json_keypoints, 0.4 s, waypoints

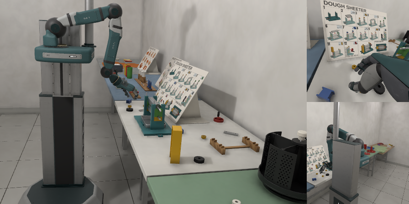R -34 448 921, -49 27 -83, 49 87 0, 35, tips 15 22 124, 21 72 125, 4 72 125. Base. Camera 1796 339 1389, -96 13 -26, 12 99 6
{"arm": {"points": [25.0, 415.7, 1020.7, -47.2, 424.4, 921.4, -20.2, 472.3, 921.2], "thumb": [14.8, 21.9, 124.1], "index": [21.2, 71.8, 125.4], "middle": [3.7, 72.0, 124.7]}, "base": [0.0, 0.0, 0.000]}

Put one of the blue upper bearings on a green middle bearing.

{"arm": {"points": [25.2, 415.1, 1021.2, -47.0, 423.9, 921.8, -19.7, 471.9, 921.6], "thumb": [14.7, 21.8, 124.3], "index": [21.2, 72.3, 125.4], "middle": [3.6, 72.2, 124.8]}, "base": [-61.6, -2.9, 0.097]}
